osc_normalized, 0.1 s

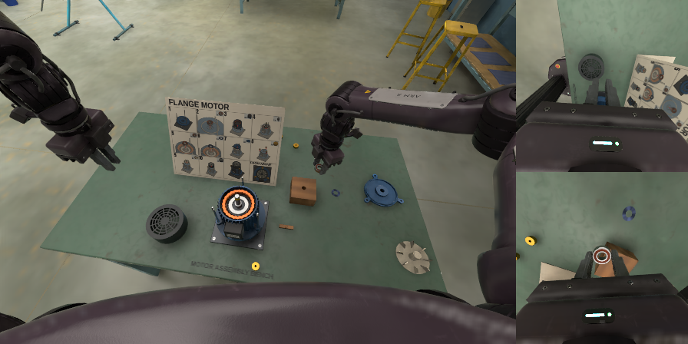R 551 -238 888, 0 -1 -100, -95 -32 0, 34. L 442 348 1082, 0 0 -100, 98 -20 0, 12. Base. Camera 128 -2 1480, 57 -2 -82, -3 -100 0

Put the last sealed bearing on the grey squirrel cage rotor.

[-0.056, 0.111, 0.078, 0.000, 0.000, 0.000, 0.47, 0.000, 0.000, 0.000, 0.000, 0.000, 0.000, 0.78, 0.000, 0.000, 0.000]
